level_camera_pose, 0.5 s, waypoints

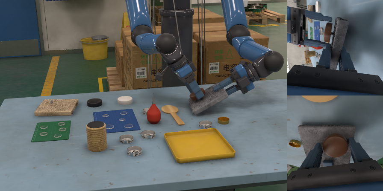R 184 514 1478, 51 86 0, -17 11 98, 69. L 263 506 1457, -87 50 0, 50 87 0, 23. Base. Camera 1372, -1 33 94, 100 3 0
R546628619551586500483511598069 L566626614413550500550587500023 B500500500

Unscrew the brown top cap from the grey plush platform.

R546628620550586500568461562069 L566626614413550499550587501000
